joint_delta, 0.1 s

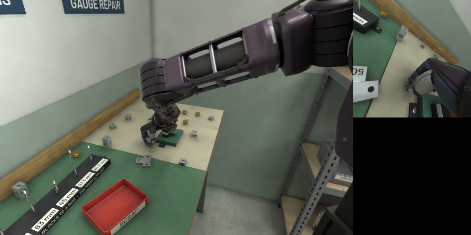R joints 68 24 135 76 -26 -45 -96, 330 -574 862, 0 0 -100, 63 -78 0, 3, tips 12 27 104, 13 48 106, 5 38 53, -9 36 47, -18 35 43. Torso joints 817. Base. Camera 380 105 1344, -21 -86 -47, -97 22 2

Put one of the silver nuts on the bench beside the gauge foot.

R500500500499498501501503t500497500i499503500m500500500r500500500l500500500 B500500500
